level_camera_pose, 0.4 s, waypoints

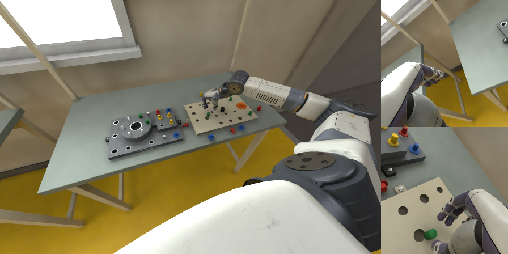R 101 470 520, 0 100 0, -68 0 73, 31, tips 15 24 124, 24 70 125, 6 70 125, -10 40 66, -21 39 59. L -504 217 19, 0 100 0, 47 0 -88, 96, tips 15 12 123, 21 -106 124, 4 -106 125, -13 -107 122, -28 -104 102. Base. Head -28 50. Camera 542, 0 77 64, 100 0 0
R525618380500600500432500573031t500500500i500500500m500500500r500500500l500500500 L374554255500600500547500412096t500500500i500500500m500500500r500500500l500500500 B500500500 E500500

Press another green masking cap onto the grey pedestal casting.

R525625380500600500432500573015t500507500i500492500m500492501
